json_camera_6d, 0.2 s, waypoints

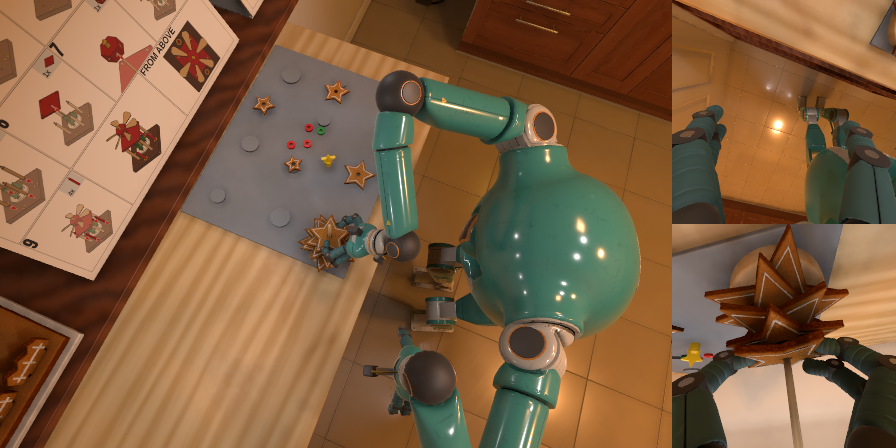R -9 34 1000, -64 -5 77, -49 79 -36, 49, tips 0 -36 133, 12 35 131, -12 26 129. L 127 290 780, -2 31 95, 10 -94 31, 126, tips 0 75 145, 12 -74 147, -12 -74 147. Base. Camera 1058, 2 -31 -95
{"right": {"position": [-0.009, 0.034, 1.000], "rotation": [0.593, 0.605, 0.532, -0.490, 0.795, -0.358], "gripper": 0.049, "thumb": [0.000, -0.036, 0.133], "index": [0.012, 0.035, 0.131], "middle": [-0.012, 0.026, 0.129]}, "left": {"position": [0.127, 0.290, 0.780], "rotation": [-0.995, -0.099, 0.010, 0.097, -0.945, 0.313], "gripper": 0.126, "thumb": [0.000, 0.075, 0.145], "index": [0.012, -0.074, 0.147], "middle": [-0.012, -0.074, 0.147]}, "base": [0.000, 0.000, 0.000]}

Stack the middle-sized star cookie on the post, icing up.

{"right": {"position": [-0.009, 0.034, 1.001], "rotation": [0.594, 0.604, 0.531, -0.489, 0.795, -0.358], "gripper": 0.034, "thumb": [0.000, -0.032, 0.133], "index": [0.012, 0.029, 0.130], "middle": [-0.012, 0.026, 0.129]}, "left": {"position": [0.127, 0.290, 0.780], "rotation": [-0.995, -0.099, 0.010, 0.097, -0.945, 0.312], "gripper": 0.126, "thumb": [0.000, 0.075, 0.145], "index": [0.012, -0.074, 0.147], "middle": [-0.012, -0.074, 0.147]}, "base": [0.000, 0.000, 0.000]}
